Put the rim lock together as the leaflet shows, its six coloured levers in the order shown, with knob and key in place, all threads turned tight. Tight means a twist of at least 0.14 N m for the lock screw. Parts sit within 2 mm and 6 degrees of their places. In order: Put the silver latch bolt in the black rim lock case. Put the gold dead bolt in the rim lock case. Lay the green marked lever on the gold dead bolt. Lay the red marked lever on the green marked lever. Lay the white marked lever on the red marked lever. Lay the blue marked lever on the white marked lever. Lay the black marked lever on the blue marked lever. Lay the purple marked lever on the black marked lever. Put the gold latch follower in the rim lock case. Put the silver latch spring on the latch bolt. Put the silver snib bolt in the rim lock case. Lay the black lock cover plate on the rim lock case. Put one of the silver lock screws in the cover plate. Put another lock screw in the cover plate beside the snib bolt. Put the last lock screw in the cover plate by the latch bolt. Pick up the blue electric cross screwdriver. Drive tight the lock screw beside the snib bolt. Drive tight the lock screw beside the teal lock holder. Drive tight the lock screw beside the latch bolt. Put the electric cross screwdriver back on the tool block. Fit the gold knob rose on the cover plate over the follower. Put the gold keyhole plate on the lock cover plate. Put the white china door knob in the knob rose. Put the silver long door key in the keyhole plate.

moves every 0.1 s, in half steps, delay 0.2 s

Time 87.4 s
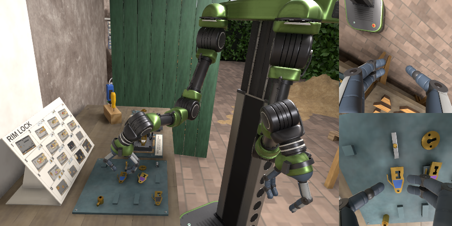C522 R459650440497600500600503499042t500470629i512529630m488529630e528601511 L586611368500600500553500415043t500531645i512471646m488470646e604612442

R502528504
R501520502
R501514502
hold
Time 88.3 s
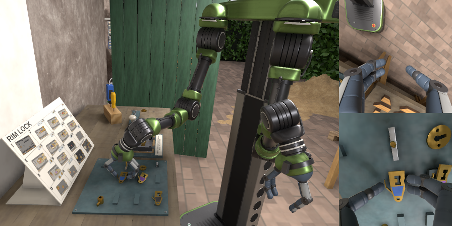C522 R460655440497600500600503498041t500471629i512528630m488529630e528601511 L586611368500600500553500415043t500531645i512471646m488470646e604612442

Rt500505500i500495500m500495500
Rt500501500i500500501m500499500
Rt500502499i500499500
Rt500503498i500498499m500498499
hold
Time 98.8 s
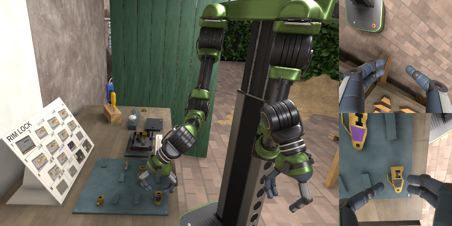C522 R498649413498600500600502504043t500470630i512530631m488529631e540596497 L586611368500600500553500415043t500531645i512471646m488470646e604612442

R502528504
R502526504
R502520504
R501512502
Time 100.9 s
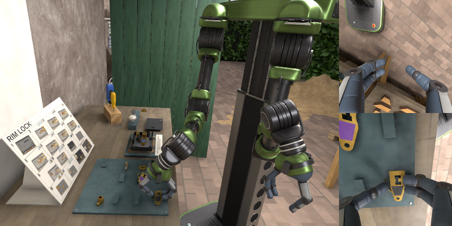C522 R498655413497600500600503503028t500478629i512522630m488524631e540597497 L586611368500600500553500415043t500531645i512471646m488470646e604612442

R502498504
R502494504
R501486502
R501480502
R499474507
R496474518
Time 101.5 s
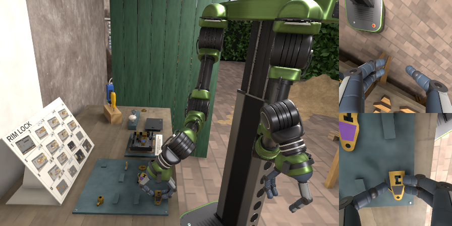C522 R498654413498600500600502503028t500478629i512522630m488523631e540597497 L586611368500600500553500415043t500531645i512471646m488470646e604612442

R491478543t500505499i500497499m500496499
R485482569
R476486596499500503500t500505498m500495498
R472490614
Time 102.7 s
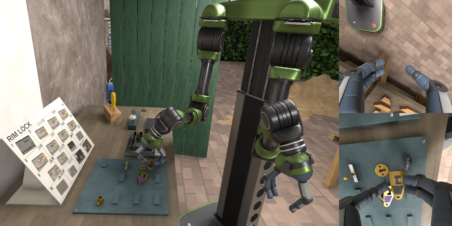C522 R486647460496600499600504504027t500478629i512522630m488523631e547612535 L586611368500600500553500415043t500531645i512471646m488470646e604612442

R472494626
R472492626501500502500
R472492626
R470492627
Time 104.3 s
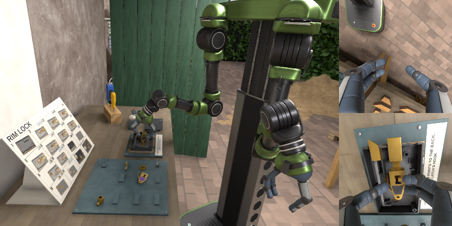C522 R473647515495600500600505505027t500478629i512521630m488523631e568612555 L586611368500600500553500415043t500531645i512471646m488470646e604612442

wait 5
R501498502498500501500
R501498502496500502500
R503500501494502506500
R503502501490504507500
R503504501491504509500
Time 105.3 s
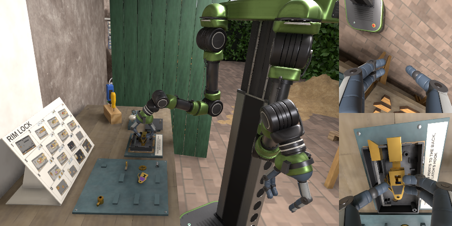C522 R473648515494600498600506504027t500478629i512521630m488523631e569612556 L586611368500600500553500415043t500531645i512471646m488470646e604612442

R504506503493502508500
R504506503495502507500
R501506502
R501504502499500503500
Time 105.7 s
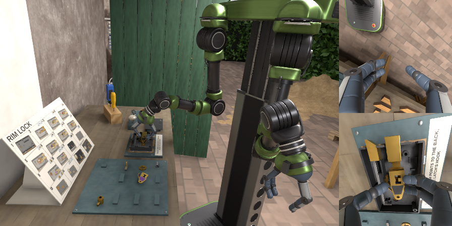C522 R473648515489599494599511502027t500478629i512521630m488523631e572611557 L586611368500600500553500415043t500531645i512471646m488470646e604612442

hold
hold
R503500501
hold
hold
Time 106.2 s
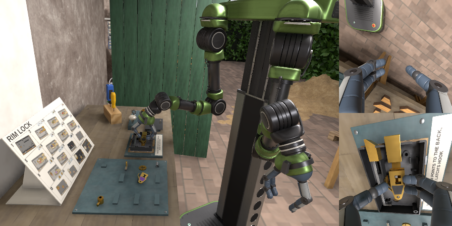C522 R473649515488599494599512502027t500478629i512521630m488523631e573611558 L586611368500600500553500415043t500531645i512471646m488470646e604612442

hold
Rt500503498i500498499m500497499
Rt500501500i500500501m500499500
Rt500498500i500502500m500502500
Rt500497500i500503500m500503500
Rt500496500i500504500m500504500
Ri500504500m500502500
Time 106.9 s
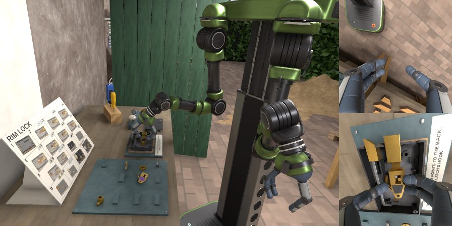C522 R473649515488599494599512502030t500477629i512522631m488525631e573611558 L586611368500600500553500415043t500531645i512471646m488470646e604612442

R501500502t500498500i500504500
hold
Ri500503500
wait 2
R503490501
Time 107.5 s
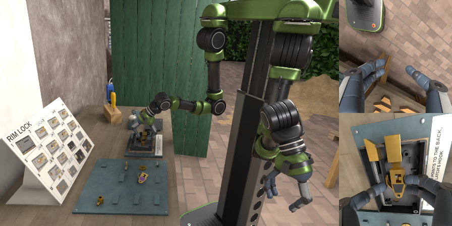C522 R473649515488599494599512502036t500473629i512526630m488527631e573611558 L586611368500600500553500415043t500531645i512471646m488470646e604612442

R504482498t500496500i500506501m500504500
R504470482500502500500t500495500
R505466459500504500500i500504500
R507470424502508499500i500501500
R510480395501510497500t500499500
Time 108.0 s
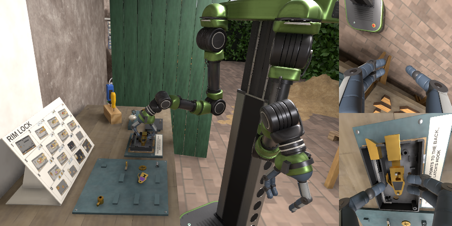C522 R474646513488599494599512502043t500470629i512531631m488530631e571611557 L586611368500600500553500415043t500531645i512471646m488470646e604612442

R512492374503510496500
R514496364502512495500
R514498359502512495500
R515498358502512495500
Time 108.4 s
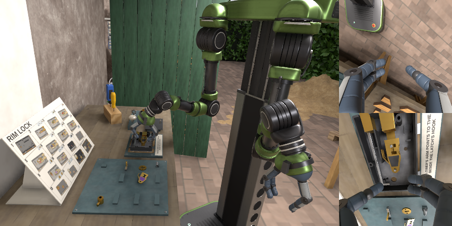C522 R475643495489599496599511496045t500468629i512531631m488530631e558613551 L586611368500600500553500415043t500531645i512471646m488470646e604612442

R515498358502512495500
R515498358503512496500
R514498359503512496500
R514500361503512496500
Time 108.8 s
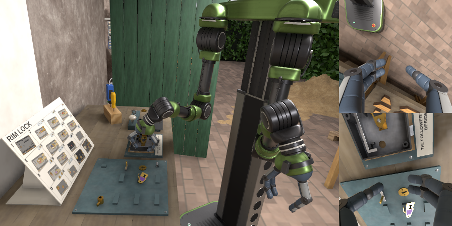C522 R477643471492600498599508489045t500468629i512531631m488530631e546612535 L586611368500600500553500415043t500531645i512471646m488470646e604612442

R512502374500510496500
R512506390501508497500
R509510423501506497500
R505512454
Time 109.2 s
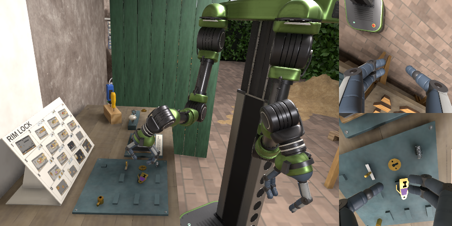C522 R479644447494600501598506482045t500468629i512531631m488530631e539606517 L586611368500600500553500415043t500531645i512471646m488470646e604612442

hold
R500504496
R501500502
hold
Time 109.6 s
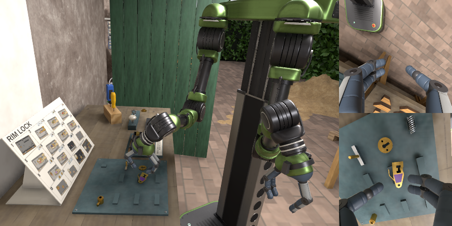C522 R480646439495600502598506480045t500468629i512531631m488530631e537604512 L586611368500600500553500415043t500531645i512471646m488470646e604612442

hold
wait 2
R495502503
R487506505
R472510508
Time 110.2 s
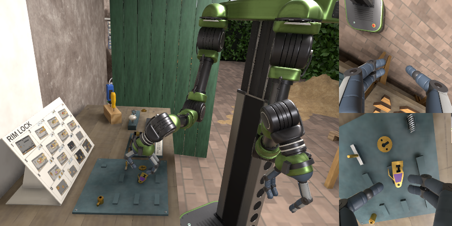C522 R480646439495600501598506480045t500468629i512531631m488530631e537604512 L586611368500600500553500415043t500531645i512471646m488470646e604612442

R460514510
R456520510
R457522509
R470522507
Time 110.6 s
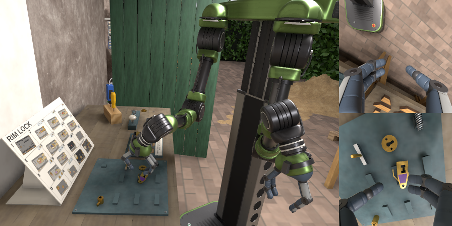C522 R475648439495600501598505480045t500468629i512531631m488530631e535603511 L586611368500600500553500415043t500531645i512471646m488470646e604612442

R482522505
R491520505
R497516504
R499512503
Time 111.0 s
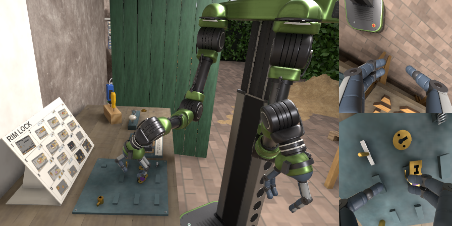C522 R470652440495600501598505480045t500468629i512531631m488530631e533603511 L586611368500600500553500415043t500531645i512471646m488470646e604612442

R499508503
R497506504
R495502503
R491502505m500501500
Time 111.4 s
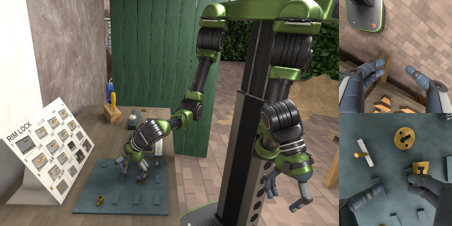C522 R469654440495600501598506480045t500468629i512531631m488530631e533603511 L586611368500600500553500415043t500531645i512471646m488470646e604612442

R485502506
R483500507
R483500507
R487498505i500499500
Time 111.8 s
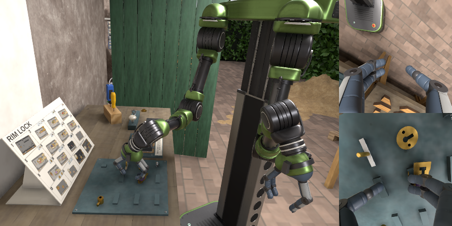C522 R468654441495600501598505480046t500468629i512532630m488531631e532602511 L586611368500600500553500415043t500531645i512471646m488470646e604612442

R491494505
R502488504
R514482504497500499500i500499500
R531478504
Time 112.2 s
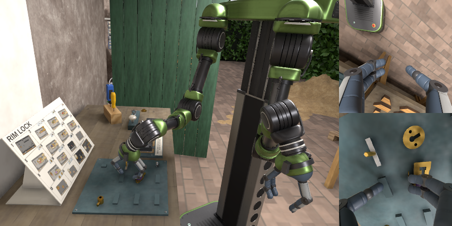C522 R466654441495600501598505480046t500468629i512531631m488531631e531602511 L586611368500600500553500415043t500531645i512471646m488470646e604612442

R543478504499500498500
R550480505501500497500
R550482505500500496500
R542486503
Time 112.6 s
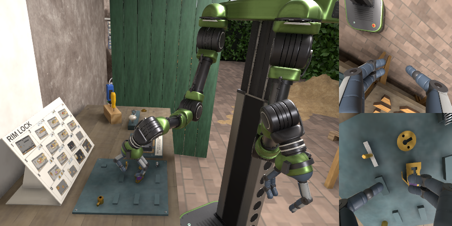C522 R471651441495600500598505480045t500468629i512531631m488531631e534604512 L586611368500600500553500415043t500531645i512471646m488470646e604612442

R531492504
R517494502
R508496502
hold
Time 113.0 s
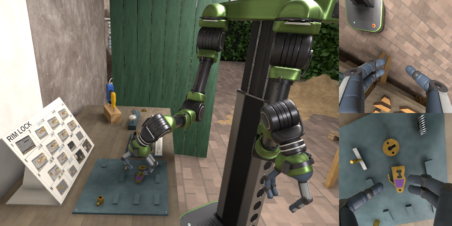C522 R478649442497600500598503480045t500468629i512531631m488531631e537605514 L586611368500600500553500415043t500531645i512471646m488470646e604612442

hold
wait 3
R499502503t500501500i500499500m500499500
R499506503500498500500t500504499i500497499m500497499
R500516504t500501500i500499500m500499500
